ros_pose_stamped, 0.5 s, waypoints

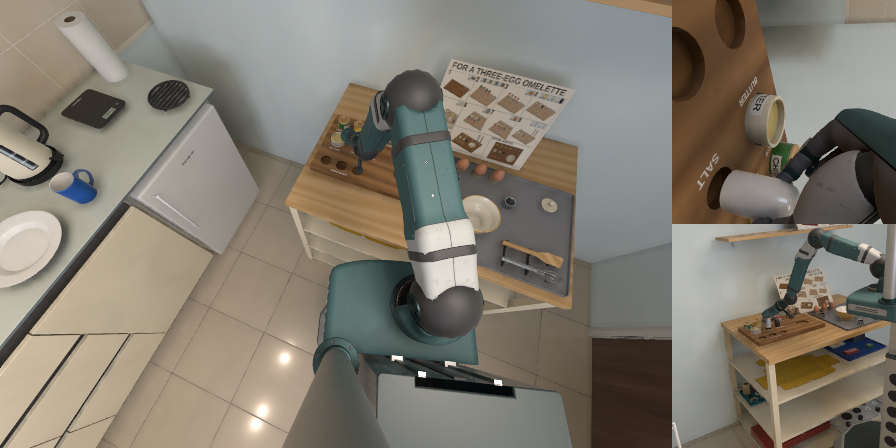R 699 160 940, 61 -36 -71, 51 86 0, 17, tips 15 24 124, 16 66 125, 7 45 63. Base. Camera -2 179 1727, 39 4 -92, 10 -100 0
pose: {position: {x: 0.6987, y: 0.1598, z: 0.9402}, orientation: {x: 0.246, y: 0.890, z: -0.102, w: 0.369}}
gripper: {position: 0.0168}
thumb: {thumb_x: 0.0152, thumb_y: 0.0238, thumb_z: 0.1243}
index: {index_x: 0.0156, index_y: 0.0665, index_z: 0.1250}
middle: {middle_x: 0.0067, middle_y: 0.0447, middle_z: 0.0628}
base: {forward: 0.0000, left: 0.0000, turn_left: 0.000}

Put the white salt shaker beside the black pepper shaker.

pose: {position: {x: 0.7000, y: 0.1601, z: 0.9271}, orientation: {x: 0.247, y: 0.890, z: -0.103, w: 0.370}}
gripper: {position: 0.0018}
thumb: {thumb_x: 0.0160, thumb_y: 0.0368, thumb_z: 0.1216}
index: {index_x: 0.0171, index_y: 0.0545, index_z: 0.1218}
